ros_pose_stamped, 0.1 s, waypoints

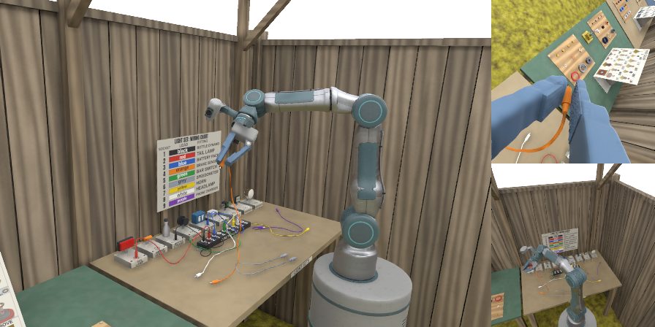R 416 311 1346, 5 72 -69, 86 32 40, 10. Base. Camera -215 1284 1619, 47 -85 -23, -87 -50 5
pose: {position: {x: 0.4163, y: 0.3114, z: 1.3460}, orientation: {x: -0.467, y: -0.793, z: -0.351, w: 0.172}}
gripper: {position: 0.0098}
base: {forward: 0.0000, left: 0.0000, turn_left: 0.000}

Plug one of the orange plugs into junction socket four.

pose: {position: {x: 0.4150, y: 0.3337, z: 1.4260}, orientation: {x: -0.441, y: -0.820, z: -0.335, w: 0.146}}
gripper: {position: 0.0053}
base: {forward: 0.0000, left: 0.0002, turn_left: 0.000}
